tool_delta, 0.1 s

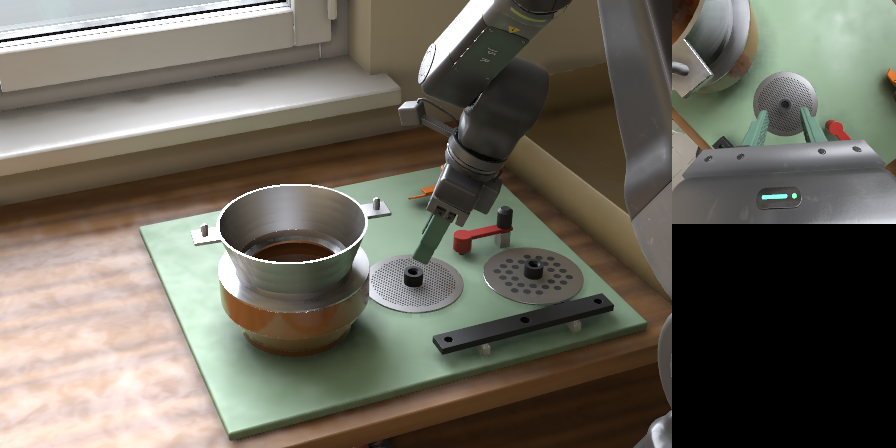R 107 710 1096, -35 93 10, 28 0 96, 46. Camera 1571, 0 53 85, 100 1 0

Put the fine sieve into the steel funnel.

R499500514500499500500
